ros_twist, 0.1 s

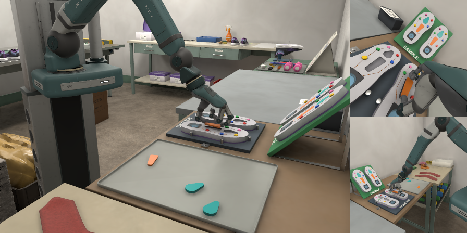R 553 291 40, -5 2 -100, 90 43 -4, 32, tips 16 15 108, 16 79 109, 6 45 63. Camera 1171 -352 388, -74 58 -34, 62 79 0

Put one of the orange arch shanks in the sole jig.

twist: {linear: {x: 0.000, y: -0.001, z: -0.022}, angular: {x: 0.08, y: -0.05, z: -0.07}}
gripper: {position: 0.017}
thumb: {thumb_x: 0.000, thumb_y: 0.000, thumb_z: 0.000}
index: {index_x: 0.000, index_y: 0.000, index_z: 0.000}
middle: {middle_x: 0.000, middle_y: 0.000, middle_z: 0.000}
